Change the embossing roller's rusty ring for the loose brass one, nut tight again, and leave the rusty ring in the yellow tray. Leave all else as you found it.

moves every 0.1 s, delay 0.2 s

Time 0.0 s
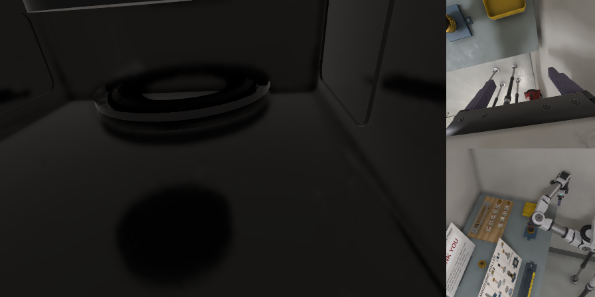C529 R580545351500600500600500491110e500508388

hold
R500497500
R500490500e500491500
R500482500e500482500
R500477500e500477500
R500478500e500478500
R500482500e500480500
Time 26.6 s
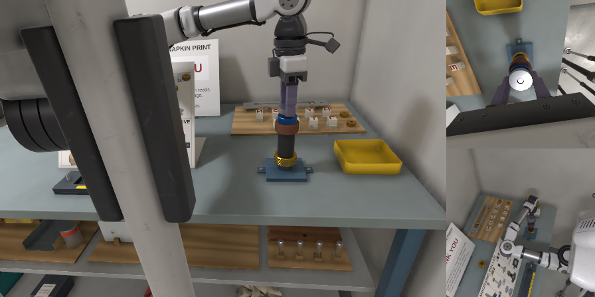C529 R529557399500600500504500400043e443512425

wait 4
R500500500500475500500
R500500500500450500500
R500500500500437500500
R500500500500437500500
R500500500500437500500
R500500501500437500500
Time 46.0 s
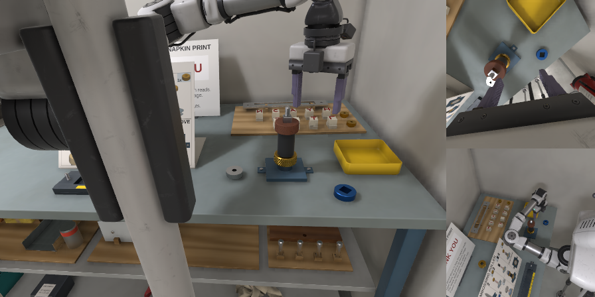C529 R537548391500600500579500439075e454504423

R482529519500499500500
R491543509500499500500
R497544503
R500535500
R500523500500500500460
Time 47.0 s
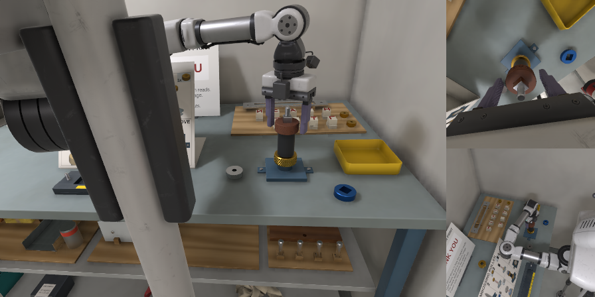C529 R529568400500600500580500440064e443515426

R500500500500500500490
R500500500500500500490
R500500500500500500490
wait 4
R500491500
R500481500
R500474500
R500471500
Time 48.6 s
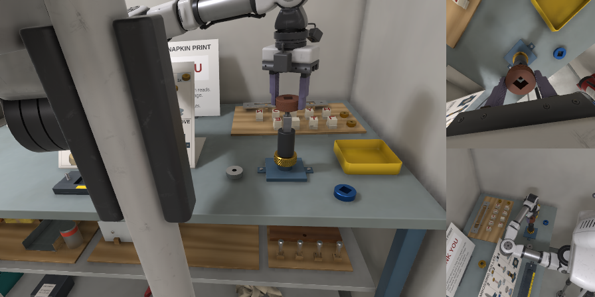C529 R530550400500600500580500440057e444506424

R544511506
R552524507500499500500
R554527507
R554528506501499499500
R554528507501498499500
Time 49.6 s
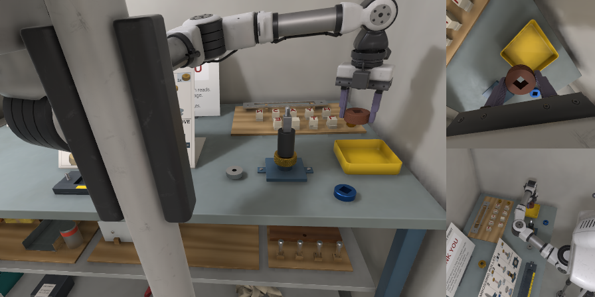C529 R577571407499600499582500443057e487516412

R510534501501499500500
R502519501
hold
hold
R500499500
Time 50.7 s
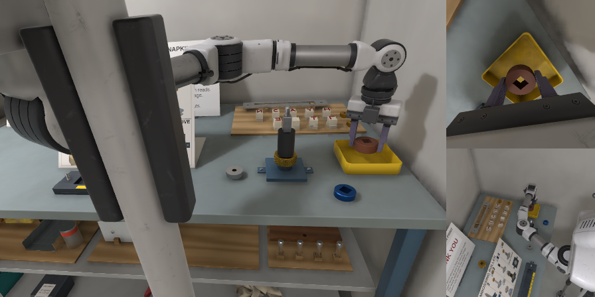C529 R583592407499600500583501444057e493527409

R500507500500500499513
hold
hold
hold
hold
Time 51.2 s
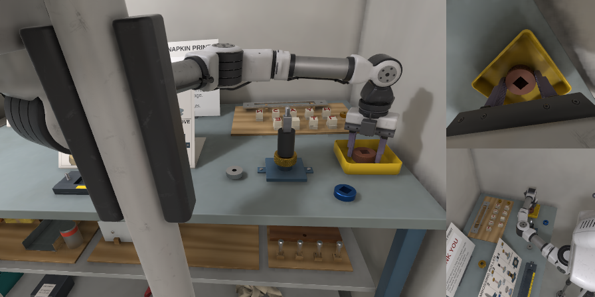C529 R583597407500600500583500444058e493529409

hold
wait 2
R500486500
R499470500
R498455502
R495449505500499500509
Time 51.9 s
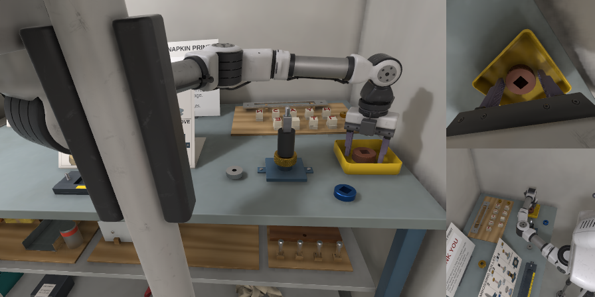C529 R583593407500600500583500444070e492526410

R488448513500496500500
R478453521500490501500
R469464531499481501500
R464476538499474500500e465491519
R460487541500470500500
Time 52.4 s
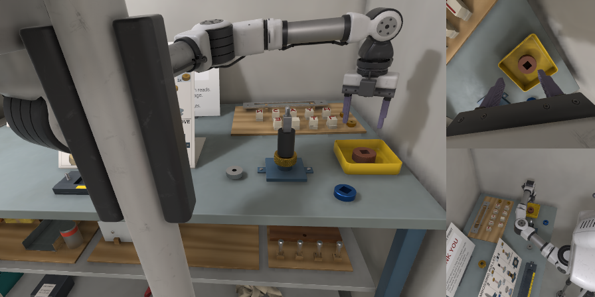C529 R576569413500600500588500452077e484514414

R459493542500469500500
R458495542500469500500
R458494543499469500500
R458494543500469501500
R459495543500469501500
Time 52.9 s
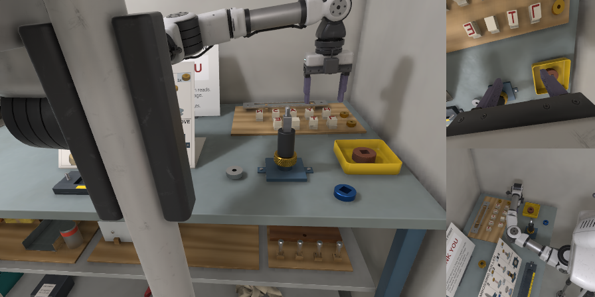C529 R555563434500600500600500504079e463512422

R458496541500470500500
R456497540500470500500
R454497538500469500500
R452498536500469500500
R450500533500469500500
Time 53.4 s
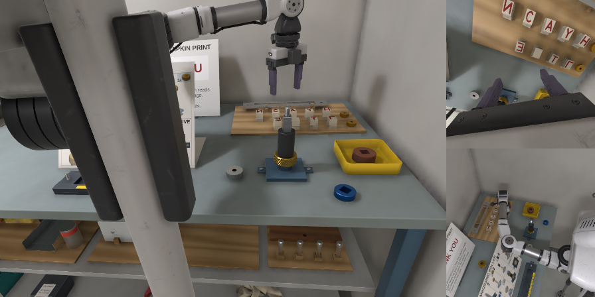C529 R532560455500600500583500556079e446510425

R448502530500470500500
R447503526500470500500
R445504523500470500500
R444505520500469500500
R443507517500469500500
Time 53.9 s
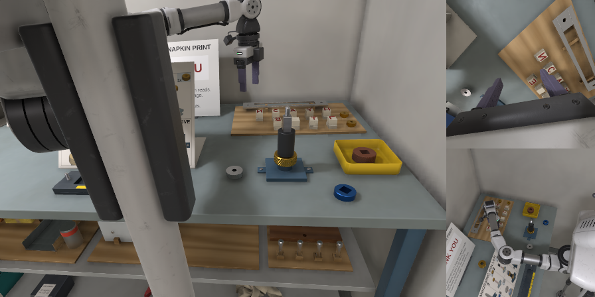C529 R506561470500600500541500591079e425509424

R443509513500470500500
R442510510499470500500
R442511508499469501500
R442511506500470501500
R442511505500477500500
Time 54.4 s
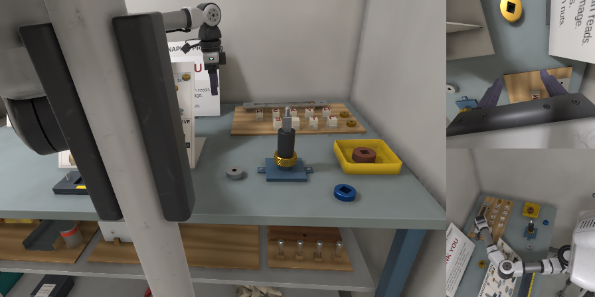C529 R476565477500600500488500599079e404510418

R444511504500485500500
R453510503500492500500
R466507502
R482504501
R494501501
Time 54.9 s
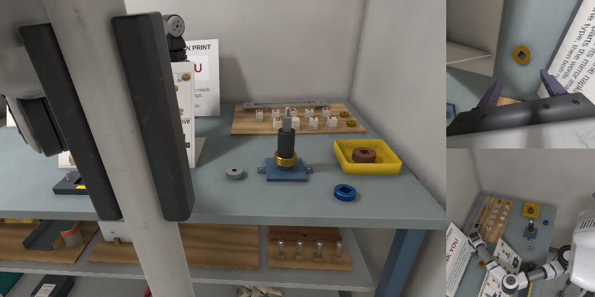C529 R449571478500600500458500591079e388512409

hold
hold
hold
hold
Re502493500
Re504479498
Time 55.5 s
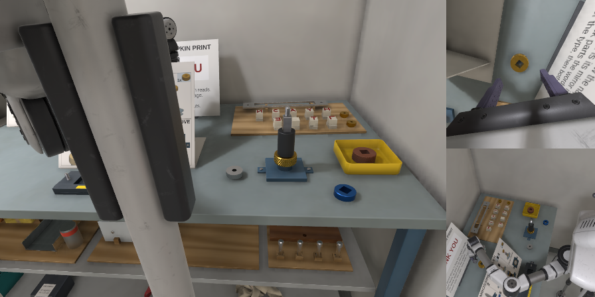C529 R446571478500600500458500591079e388512409

R500500500e507466496
Re511461496
Re515460496
Re518462496
R500500500e520464495
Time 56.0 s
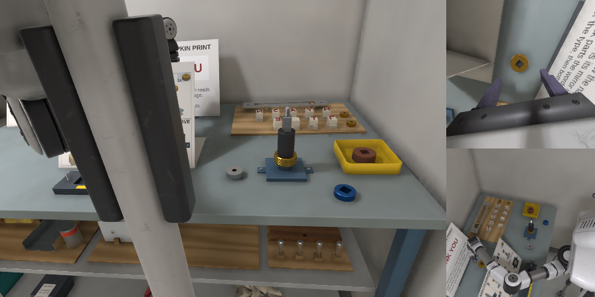C529 R446571478500600500458500591079e392496407

Re522467496
Re523470496
Re521476497
R499500500
hold
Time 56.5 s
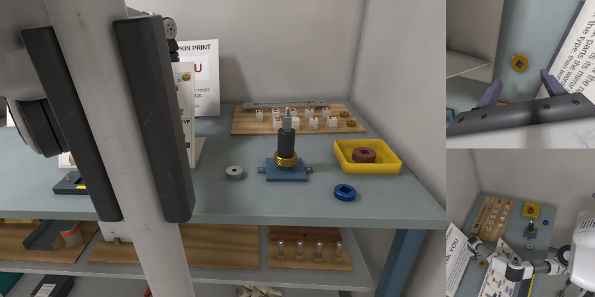C529 R446571478500600500458500591079e403480405

hold
hold
R501510498
R501519498499500500500e493515506
R501523498e489522508
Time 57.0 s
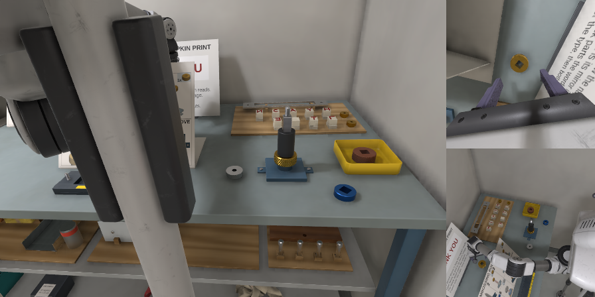C529 R446571479500600500458500591079e403480405

R501520499e488522506
R501512499e493513503
R500504499
R500500500
hold
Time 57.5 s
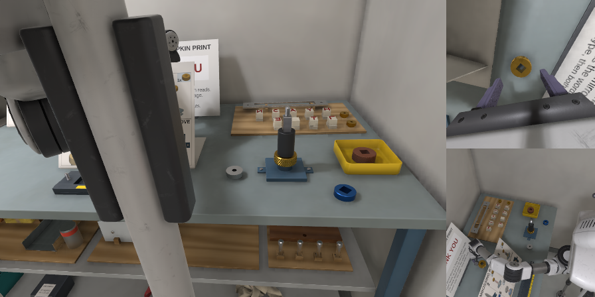C529 R446580478500600499458500591079e399488408

hold
hold
R500510500500501500500e496510503
R500519501e492521506
R500525501e490527506
R500523501e491525505
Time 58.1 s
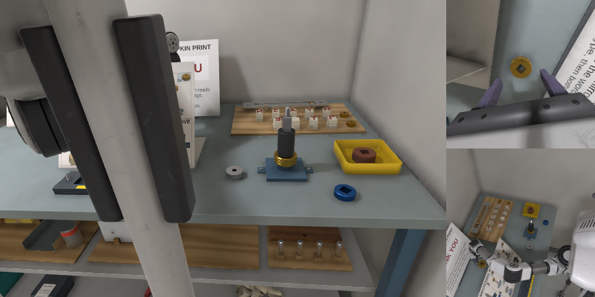C529 R446584478500600499459501591079e398492409

R500515500e495516503
Re498506501
hold
hold
hold
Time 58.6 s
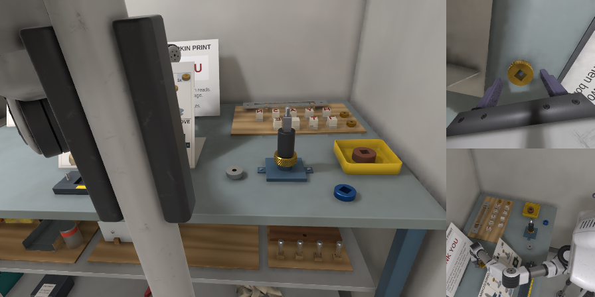C529 R446590478500600500459500591079e396499411

Re508488500
R500500499e517476500
Re522471499
R500500500e524473499
Re525475499
Re526477499
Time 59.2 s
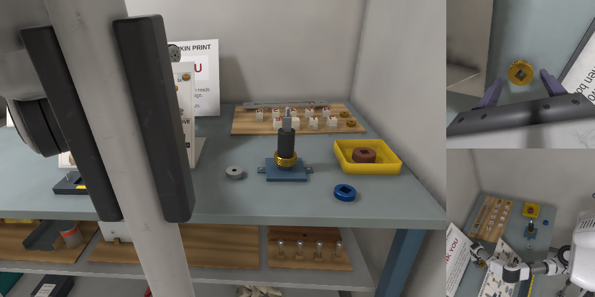C529 R446590478500600500459500591079e404489411

Re521483499
hold
hold
R499500500
hold
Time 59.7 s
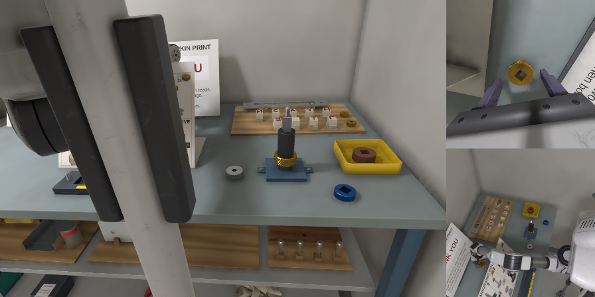C529 R446590478500600500459500591079e412482410

hold
R500508500500499500500e497506502
R500515501501499500500e493513505
R500518501e492515505
R500513500e494512504
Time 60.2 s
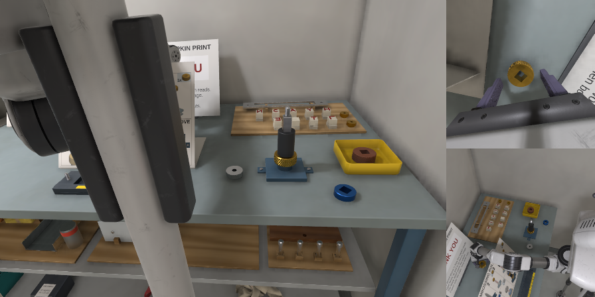C529 R446593478500600500458500591079e410485411

R500507499e497507502
R500502500e499503501
hold
R500500500500500500460
R500500500500500500460
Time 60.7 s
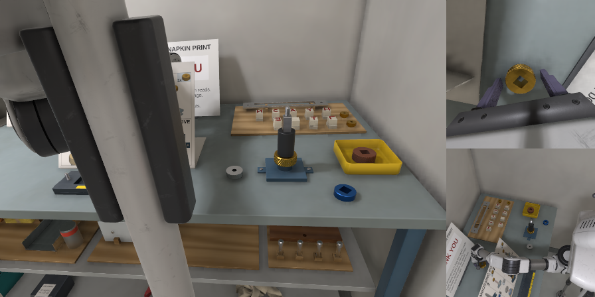C529 R446597478500600500458500591079e409488412

R500500500500500500460
hold
R500500500500500500460
R500500500500500500460
R500500500500500500490
R500500500500500500490
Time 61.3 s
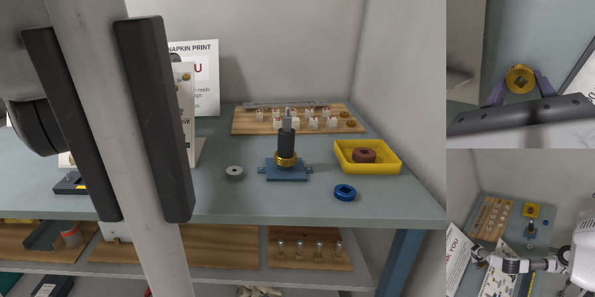C529 R446597478500600500458500591057e409488412

R500500500500500500490
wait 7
R500486500e492498496
R500471500e484497492
R500454500e479494488
R501445499e478496487
R506441499e481498489
R512443499e487502494
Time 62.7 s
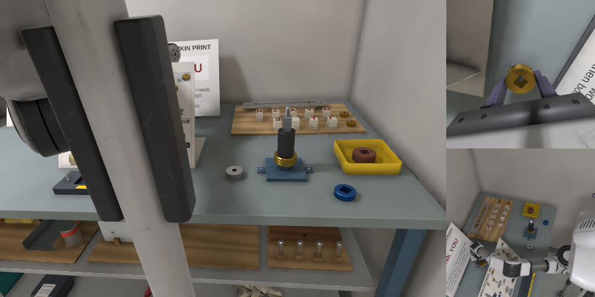C529 R446584478500600500458500591057e401486408

R524448498e496506502
R535455497e505511509
R547467496e514518517
R553478496e522524522
R557486494e529521522
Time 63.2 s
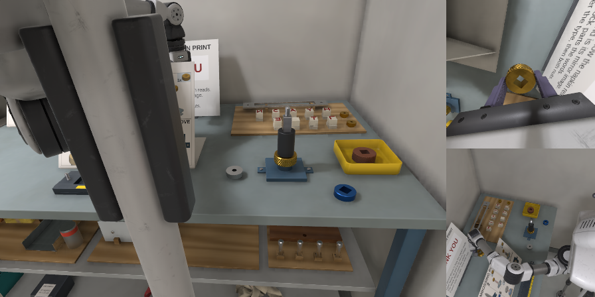C529 R457558477500600500458500591057e400490410

R558491492
R557492487500502500500
R556492483500505500500
R553492476500513500500
R550492470500520500500
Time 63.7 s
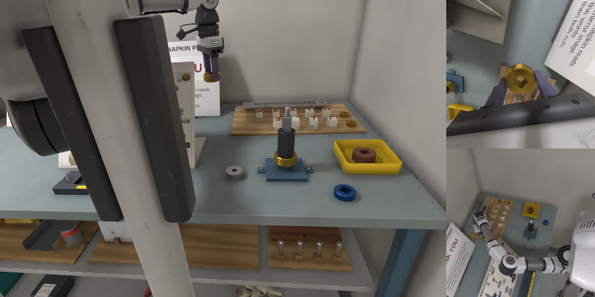C529 R486552473499600500460500591057e417495418

R544492463500524500500
R539491458500525500500
R533492453500525499500
R529491449500524499500
R522492446500524500500e508502502
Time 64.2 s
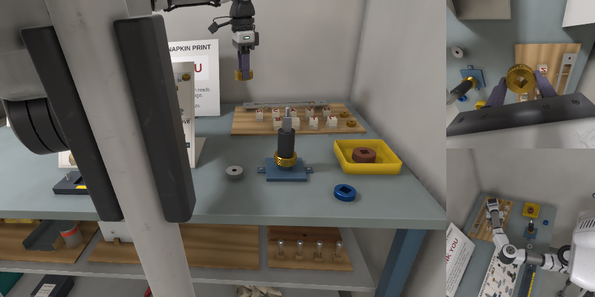C529 R510548456499600500496500600057e428493420

R518492444500524500500e508509504
R516493444499524500500
R515493444499524500500
R514493443500525501500
R514494443500524500500
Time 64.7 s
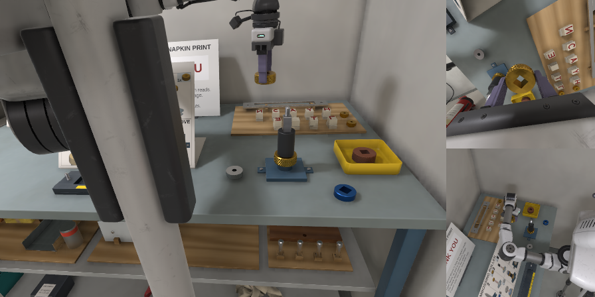C529 R522545428500600500538500593057e432494421

R513498447499519500500
R511504454499513500500
R507514469
R504520485500502500500
R501515496
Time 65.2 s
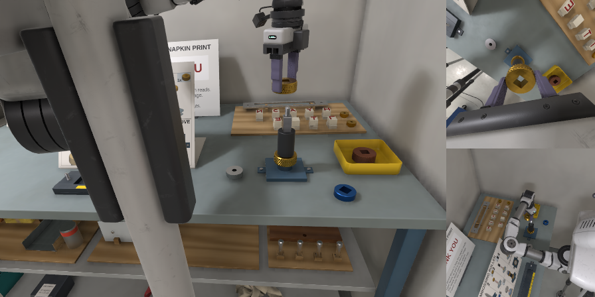C529 R529545402500600500566500575057e441494421

R500506499
hold
hold
R499504500
R499511500
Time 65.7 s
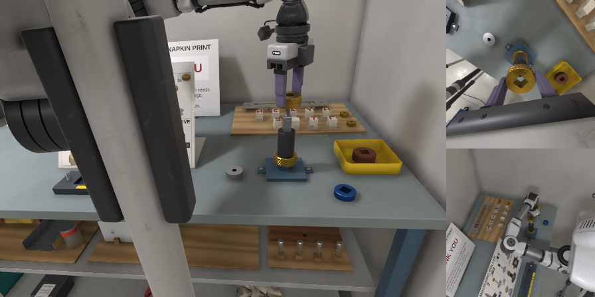C529 R529550400500600500567500574057e442495421

R499515500
R499514500
R499510500
R500507500
R500504500
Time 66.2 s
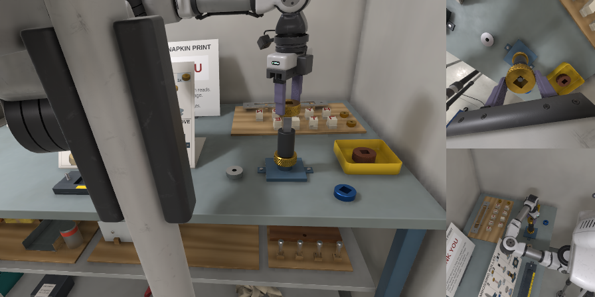C529 R529557400500600500567500574057e442498422

R500503500
hold
hold
R500499500
hold
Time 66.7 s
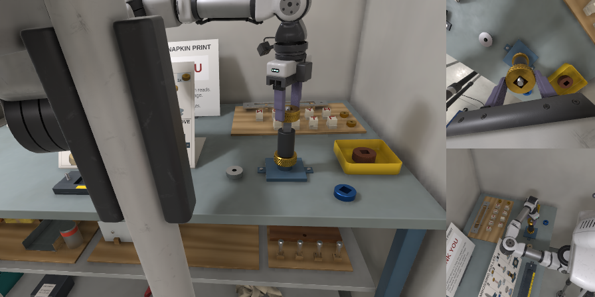C529 R529559400500600500567500574057e442499423

R500500500
R500506500
R500513500
R500516500
R500515500
R500510500
R500507500500500500517
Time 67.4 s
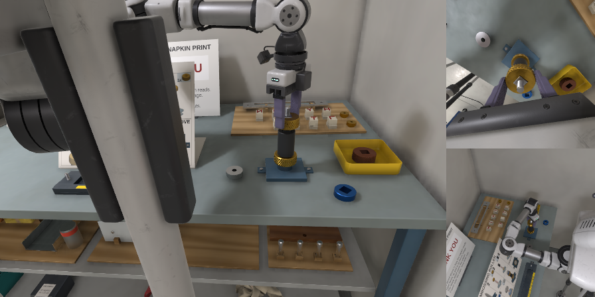C529 R529565400500600500567500574057e442502423

hold
hold
hold
hold
hold
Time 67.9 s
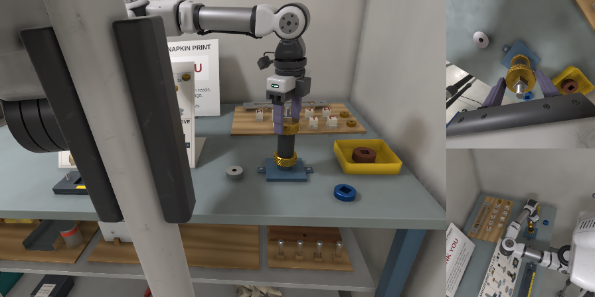C529 R529567400500600500567500574074e442503424

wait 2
R500488500
R500474500500501500493
R500465500500504500500
R501467498500507500500
R507481493500512500500
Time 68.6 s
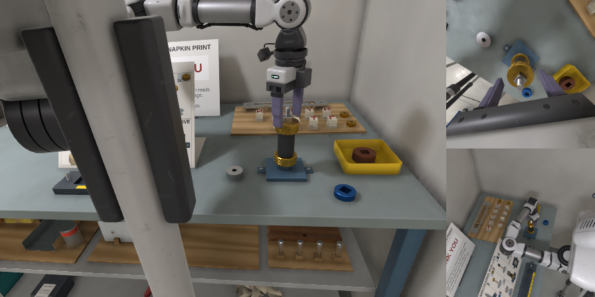C529 R529558399500600500568500573074e442499423

R513499487500519500500
R520518480500529500500
R525529475500536500500
R528535471500540500500
R529535470500541500500
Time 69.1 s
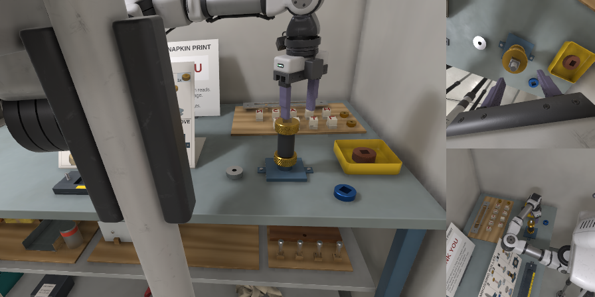C529 R537560392500600500592500540067e452502423

R529535471500542500500
R529535471500542499500
R529535471500541499500
R526534473500539499500
R518531481500533500500
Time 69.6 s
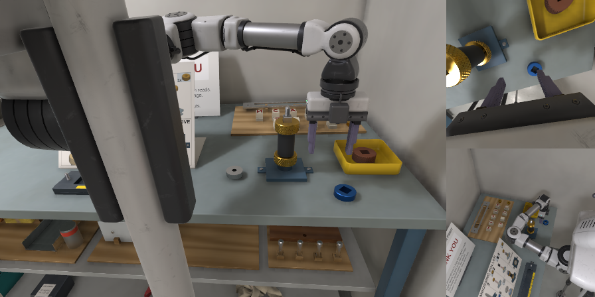C529 R552578377500600500595500467067e472514420

R510525490500524500500
R504515496500513499500
hold
hold
hold
